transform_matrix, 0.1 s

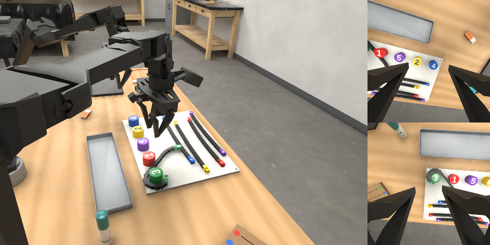R 354 -231 199, -4 -2 -100, 3 100 -3, 44. L 356 57 210, -3 7 -100, -5 100 7, 66. Camera 142 -683 528, 46 71 -53, 86 -51 6
right matrix: -0.999 0.033 -0.042 0.354 0.034 0.999 -0.025 -0.231 0.041 -0.026 -0.999 0.199; gripper: 0.044
left matrix: -0.999 -0.046 -0.030 0.356 -0.048 0.996 0.069 0.057 0.027 0.070 -0.997 0.210; gripper: 0.066

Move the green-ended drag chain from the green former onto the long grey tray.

right matrix: -0.999 0.027 -0.043 0.376 0.028 0.999 -0.027 -0.209 0.043 -0.028 -0.999 0.178
left matrix: -0.998 -0.048 -0.031 0.368 -0.050 0.997 0.066 0.074 0.028 0.067 -0.997 0.217
